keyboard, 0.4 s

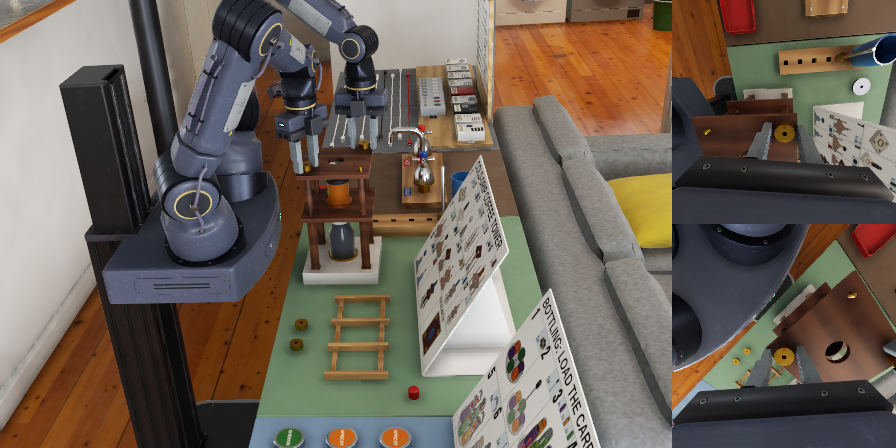R -110 646 1524, 0 100 0, 69 0 72, 35. L 16 647 1628, -1 100 0, 97 1 -23, 35. Base. Camera 933, -3 46 89, 100 7 0

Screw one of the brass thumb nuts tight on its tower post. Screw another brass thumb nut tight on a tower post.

R> q12 x13 L> f1 q12 x13
